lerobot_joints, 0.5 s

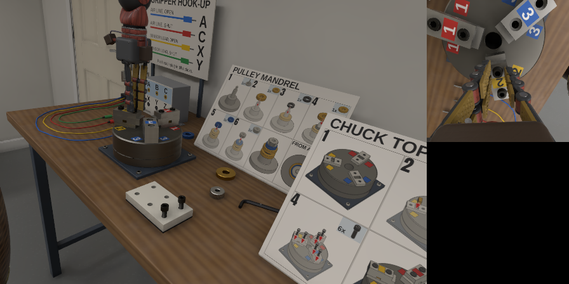R joints 22 7 33 97 0 44 69, 512 -194 154, 0 0 -100, -100 1 0, 22. Torso joints 253. Camera -149 -656 408, 87 28 -41, 35 -93 11
{"j1.pos": 22.0, "j2.pos": 6.6, "j3.pos": 32.6, "j4.pos": 97.0, "j5.pos": 0.0, "j6.pos": 43.8, "j7.pos": 68.8, "grip.pos": 16, "t1.pos": 252.7}

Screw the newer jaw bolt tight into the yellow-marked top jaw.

{"j1.pos": 22.1, "j2.pos": 6.7, "j3.pos": 32.5, "j4.pos": 96.9, "j5.pos": -0.1, "j6.pos": 43.8, "j7.pos": 2.0, "grip.pos": 16, "t1.pos": 252.7}
